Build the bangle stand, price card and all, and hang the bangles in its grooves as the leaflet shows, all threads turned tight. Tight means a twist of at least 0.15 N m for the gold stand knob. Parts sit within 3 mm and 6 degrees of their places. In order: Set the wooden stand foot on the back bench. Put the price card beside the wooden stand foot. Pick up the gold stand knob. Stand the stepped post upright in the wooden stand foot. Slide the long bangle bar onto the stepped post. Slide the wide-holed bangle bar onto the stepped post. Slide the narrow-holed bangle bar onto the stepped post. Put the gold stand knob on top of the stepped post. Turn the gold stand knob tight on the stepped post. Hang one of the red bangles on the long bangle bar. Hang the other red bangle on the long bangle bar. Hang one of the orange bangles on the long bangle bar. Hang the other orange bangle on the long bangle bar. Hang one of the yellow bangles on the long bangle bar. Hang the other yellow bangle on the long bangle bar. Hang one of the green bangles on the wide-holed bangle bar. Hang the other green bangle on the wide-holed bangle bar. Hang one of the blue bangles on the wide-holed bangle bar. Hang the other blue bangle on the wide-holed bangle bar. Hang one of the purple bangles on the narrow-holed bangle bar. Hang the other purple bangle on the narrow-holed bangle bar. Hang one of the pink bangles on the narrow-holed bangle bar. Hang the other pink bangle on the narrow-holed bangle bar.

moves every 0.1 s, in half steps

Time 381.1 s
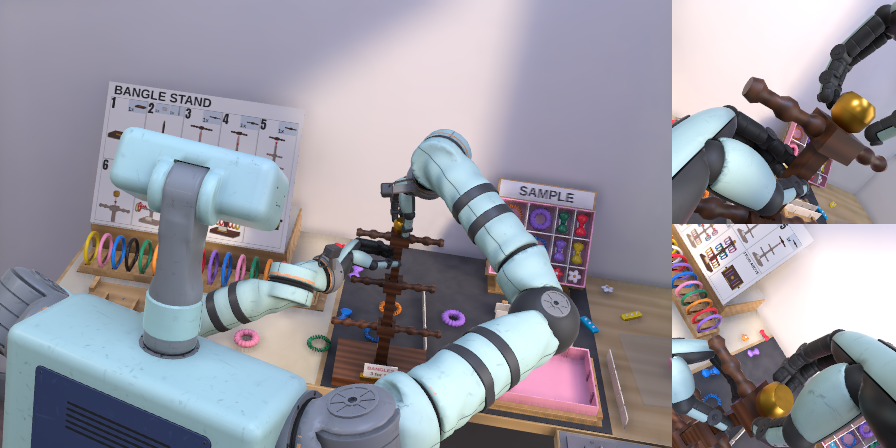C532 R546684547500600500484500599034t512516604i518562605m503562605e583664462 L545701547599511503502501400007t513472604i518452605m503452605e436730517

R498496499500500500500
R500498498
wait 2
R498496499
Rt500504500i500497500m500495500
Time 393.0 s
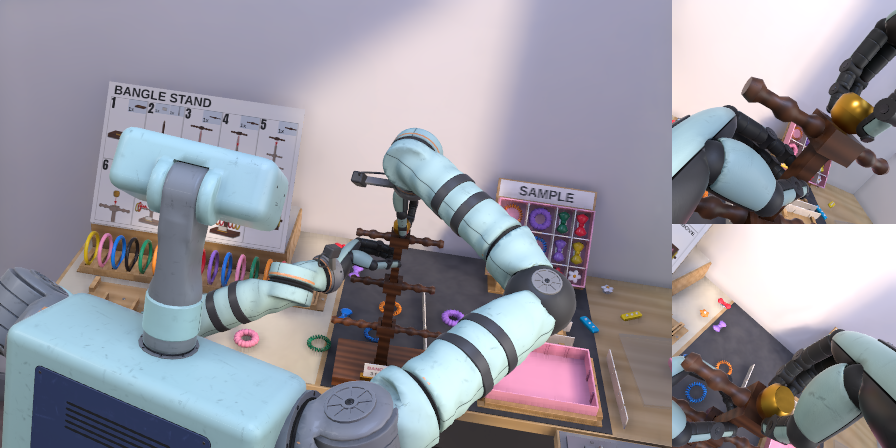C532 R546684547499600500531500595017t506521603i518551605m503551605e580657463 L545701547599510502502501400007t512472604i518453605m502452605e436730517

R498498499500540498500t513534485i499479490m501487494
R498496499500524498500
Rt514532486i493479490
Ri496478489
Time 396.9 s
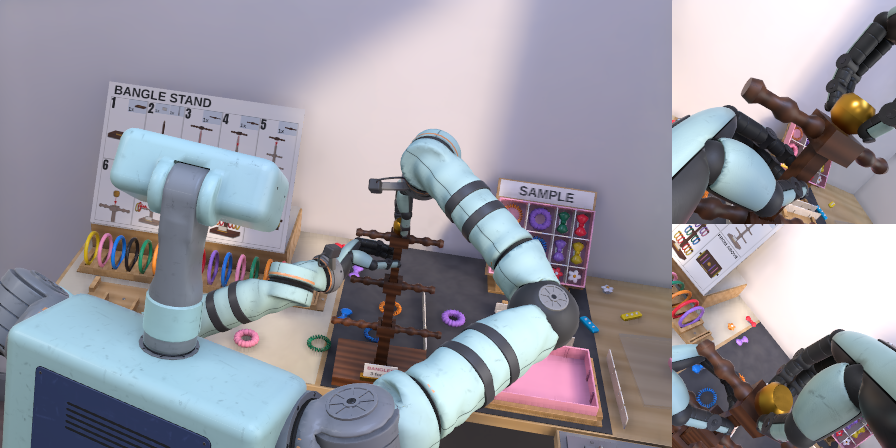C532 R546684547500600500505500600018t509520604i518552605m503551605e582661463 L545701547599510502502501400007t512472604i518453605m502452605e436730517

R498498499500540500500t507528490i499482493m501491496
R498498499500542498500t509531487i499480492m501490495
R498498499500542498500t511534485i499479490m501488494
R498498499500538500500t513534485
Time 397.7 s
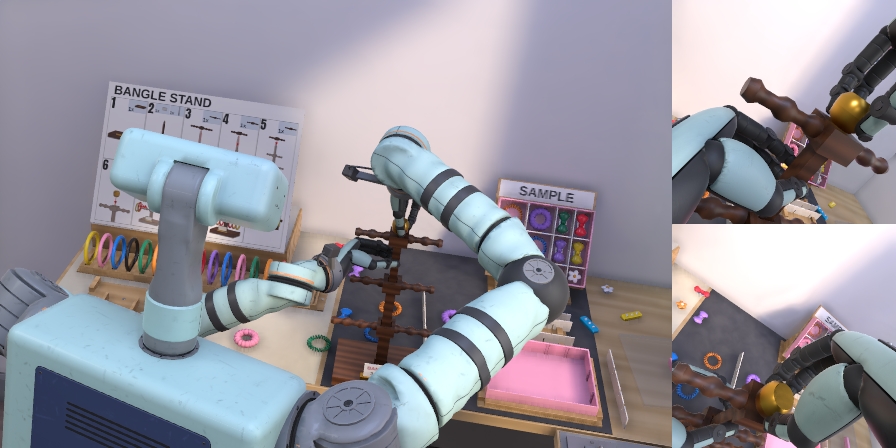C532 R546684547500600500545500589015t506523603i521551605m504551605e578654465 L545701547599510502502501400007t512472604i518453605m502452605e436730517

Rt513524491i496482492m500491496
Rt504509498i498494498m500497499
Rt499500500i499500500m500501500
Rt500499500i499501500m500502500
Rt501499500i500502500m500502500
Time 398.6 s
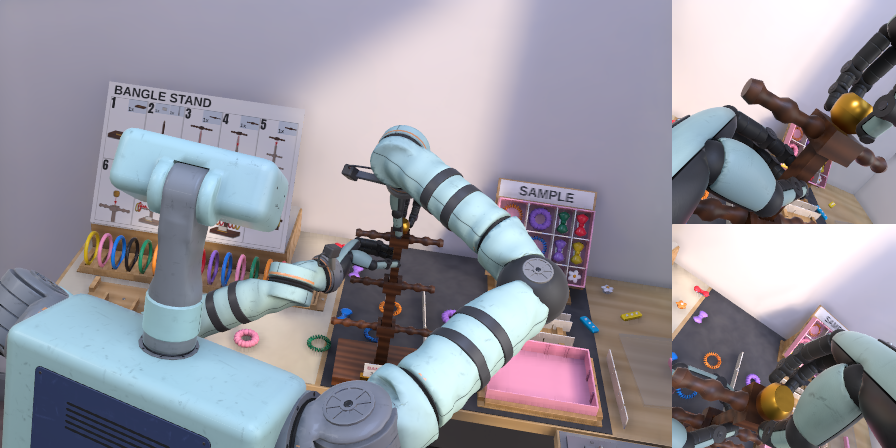C532 R546684547500600500545500589033t508515604i520560605m504560605e578654465 L545701547599510502502501400007t512472604i518453605m502452605e436730517

Rt505499501i498504500
Ri498501500
hold
Rt501501500
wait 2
R497496497500464500500
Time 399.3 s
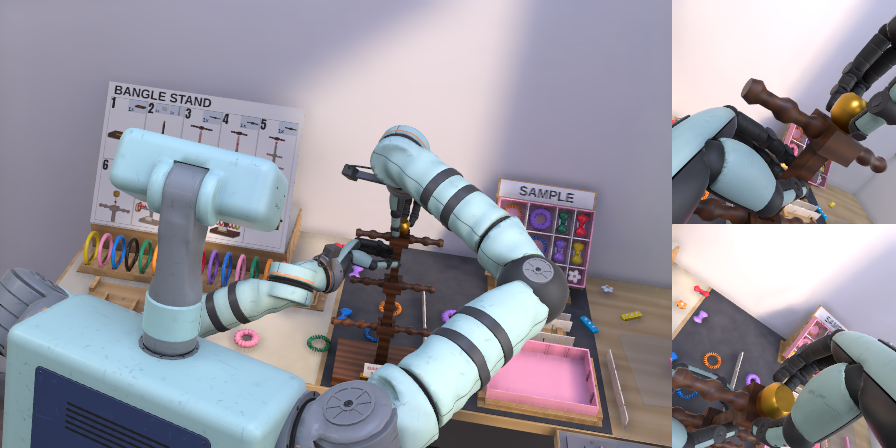C532 R546684547500600500545500589035t512515604i518563605m504563605e578654465 L545701547599510502502501400007t512472604i518453605m502452605e436730517

R496496493500426500500
R501496494500414500500
R501496496500420502500t500502500i500497500m499497500
R500498498502450501500t500505500i500495500m499495500
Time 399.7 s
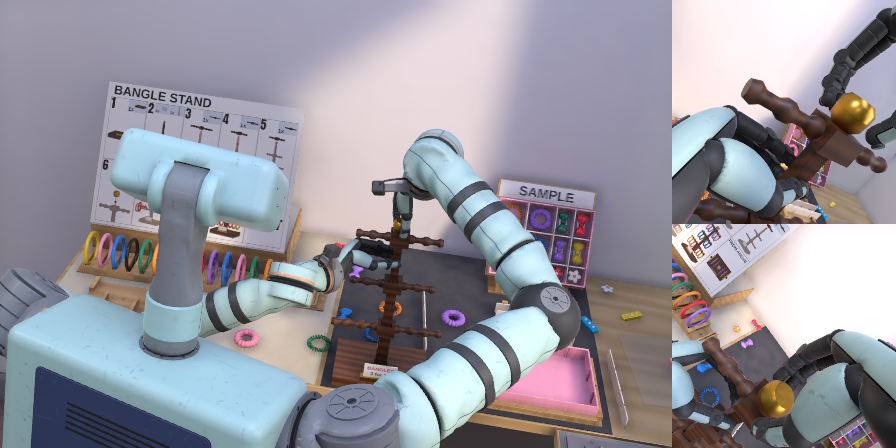C532 R546684546500600499488501599034t512516604i518562605m504562605e583663462 L545701547599510502502501400007t512472604i518453605m502452605e436730517

R498498500502482500500i500495500m500495500
Rt500504500i500495500m500495500
Rt500503500i500495500m500495500
Rt500503500i500500499m500495500
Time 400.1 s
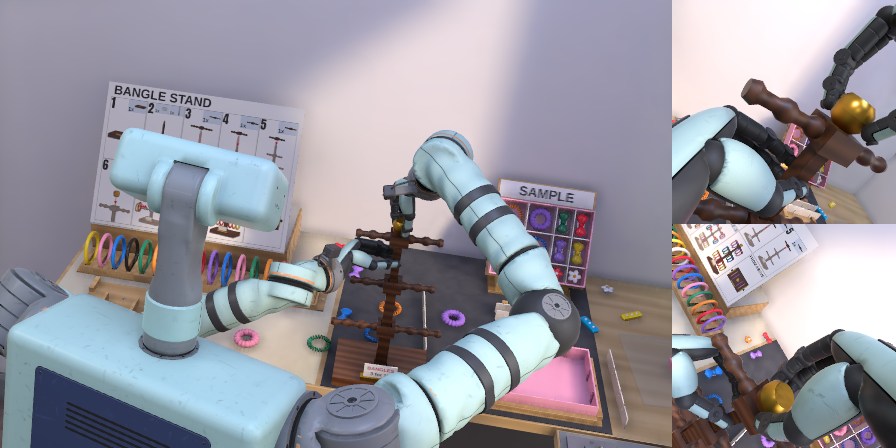C532 R546684547500600500480500598024t512520604i518557606m503556605e583664462 L545701547599510502502501400007t512472604i518453605m502452605e436730517

Rt500499500i500501500m500495500
Rt501506499i500494499m500498499
Rt502521494i499484496m500494497
Rt503524492i499483494m501493496
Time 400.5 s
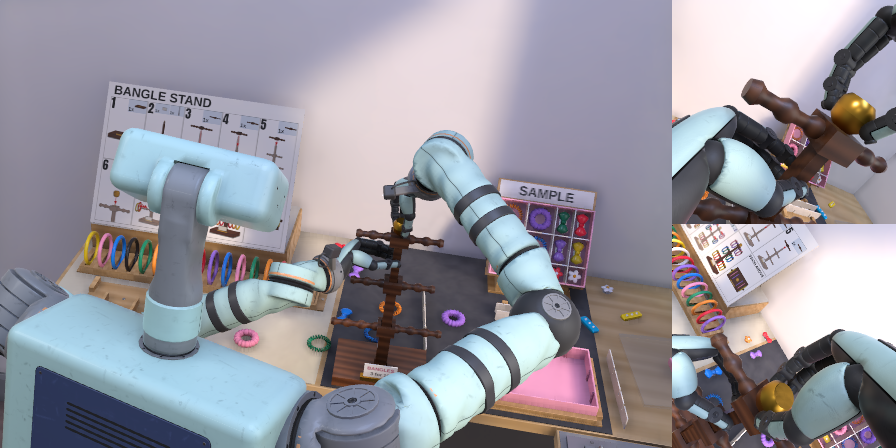C532 R546684546500600500480500598020t513522604i518556605m503553605e583664462 L545701547599510502502501400007t512472604i518453605m502452604e436730517

R497496497500504500500t503526490i499482493m501492496
R497496497500520500500t503527489i499481492m501491496
R498496499500536500500i499480492
R498496499500544500500t505530486i499478491m500489495
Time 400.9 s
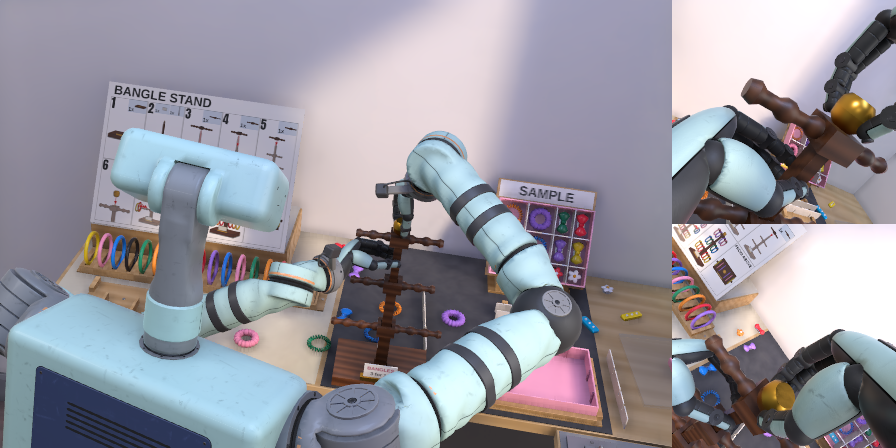C532 R546684546500600500495500600018t511523604i517555605m504553605e583662462 L545701547599510502502501400007t512472604i518453605m502452604e436730517

R498496499500546500500t506528488i499480492m500490496
R498496499500546500500t507529487i500480492
R498496499500546500500t510533485i501478491m500488495
R498496499500546498500t512536482i500476489m500486494
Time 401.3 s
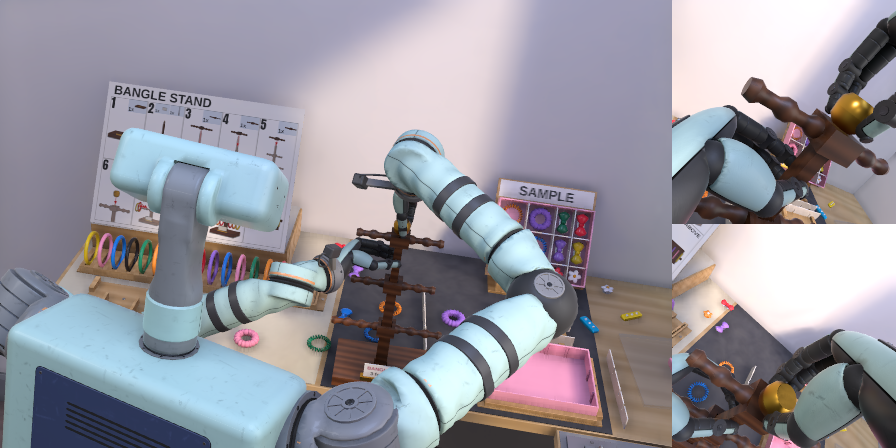C532 R546684547499600501529500596017t506524603i520553605m503554605e580657463 L545701547599510502502501400007t512472604i518453605m502452604e436730517

R498496499498542499500t513535482
R498496499500526500500
R500494498500510500500t516534482i497476488
Li499527484
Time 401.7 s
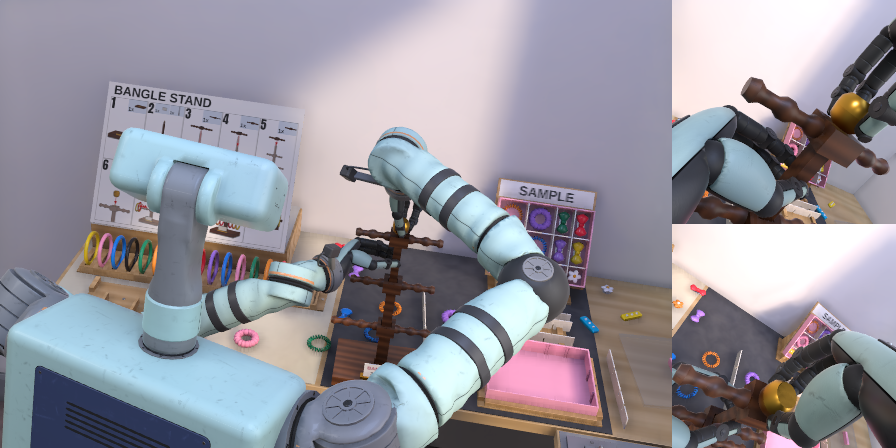C532 R546685547500600500548500588015t504526603i519553605m502552604e578653465 L545701547599510502502501400007t512472604i518453605m502452605e436730517

hold
Rt518534481i498475488
hold
R498494499 Li500526485
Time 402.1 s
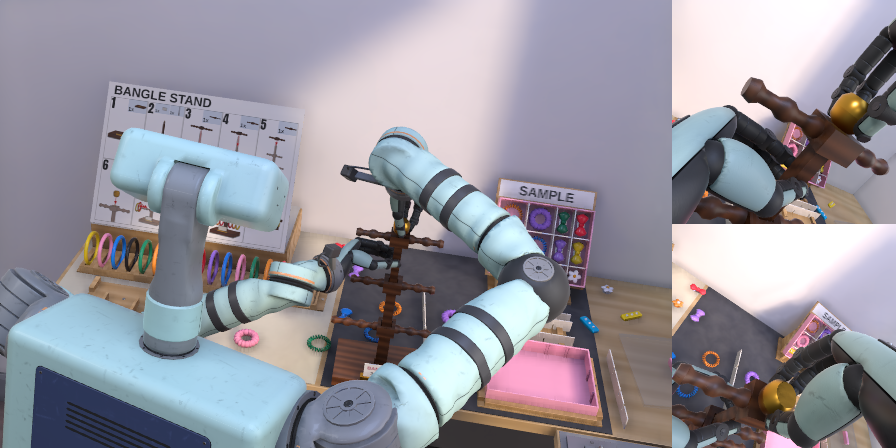C532 R546685547500600500547500588015t506525603i518554605m502552604e578653465 L545701547599510502502501400007t512472604i517453605m502452605e436730517

hold
R497492497t518535481m502489495
hold
hold
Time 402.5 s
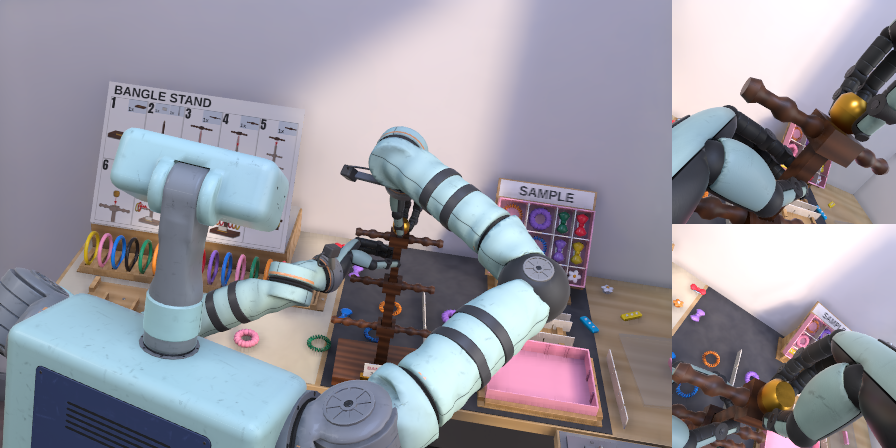C532 R546684547500600500547500588016t508525603i518555605m503552604e578653465 L545701547599510502502501400007t512472604i517453605m502452605e436730517

R498494499
Rt509520493i499486495m500495498
Rt499500500i500499500m499500500
Rt500499500i500501500m500501500
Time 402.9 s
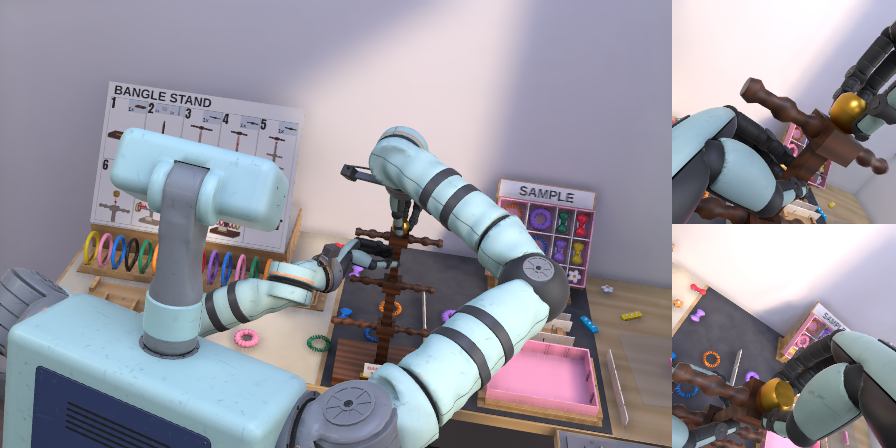C532 R546684547500600500547500588018t508524603i518556605m502552605e578653465 L545701547599510502502501400007t512472604i517453605m502452605e436730517

Rt500499500i500501500m500502500
Rt501499500i500502500
Rt501498500i500502500m500502500
Rt503492500i499508500m501509500
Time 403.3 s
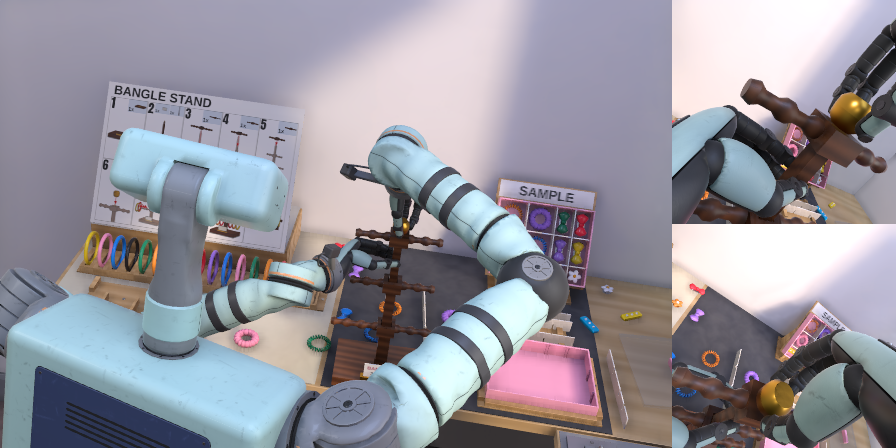C532 R546684547500600500548500588024t507521604i518559606m502555605e577653465 L545701547599510502502501400007t512472604i517453605m502452605e436730517

Rt505492501i499507500m501509500
Rt504496501i500503500m501506500
hold
Rt501501500
Rt501501500i500499500
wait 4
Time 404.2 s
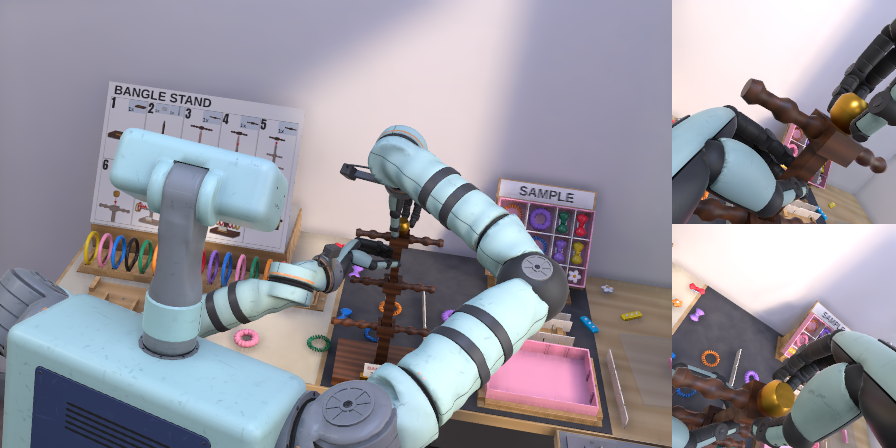C532 R546684547500600500548500588035t512516604i518563606m503563605e577653465 L545701547599510502502501400007t512472604i517453605m502452605e436730517

R500498498
hold
R498498499
hold
hold
Rt500498500i500502500m500502500
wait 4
R507468496500498500500 Lt500480492i500514494m502509496
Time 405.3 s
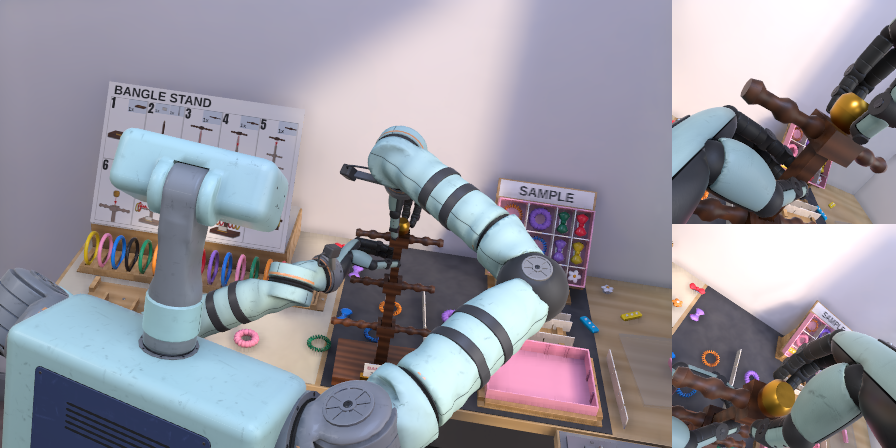C532 R546684547500600500548500588038t512514604i518565606m503565605e577653465 L545701547599510502502501400007t512472604i517453605m502452605e436730517

R521444493500494500500 L494500499t499500500i500501500m500501500
R550460486498486500500 L465498498502502501500t500501500i500499500m500499500
R577492479498480500500 L436498499507502504500t500501500i500498500m499498500
R586518481498482500500 L431506504515506511500t500501499m500498499e421492523
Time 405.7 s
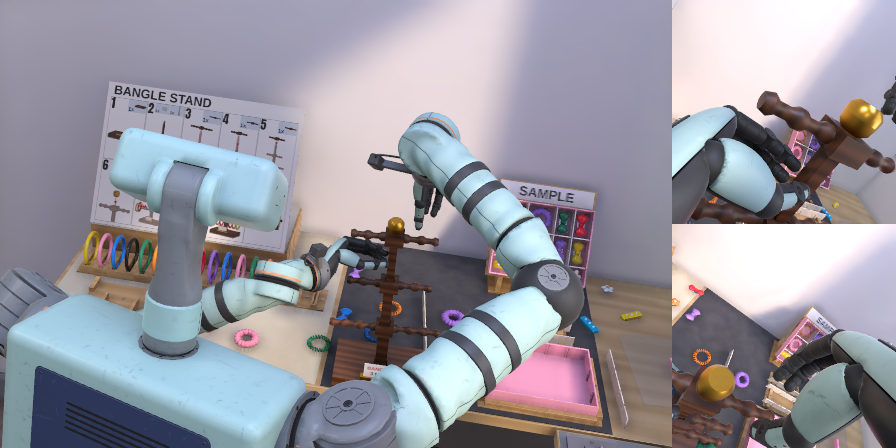C532 R557678544499600499539501592038t512514604i518565606m503565605e582653459 L538702547599512502502503400010t512474604i517451605m502451605e429732518

R586536483500486500500 L438514509523510519500t500505500i500493500m500493500e416474535
R583546484500490500500 L445520511528512522500t500506500i500491500m501491500e418466534
R579550485500492500500 L449522512528514522500
R579550487500492500500 L449522512528514522500i501496500m501496500
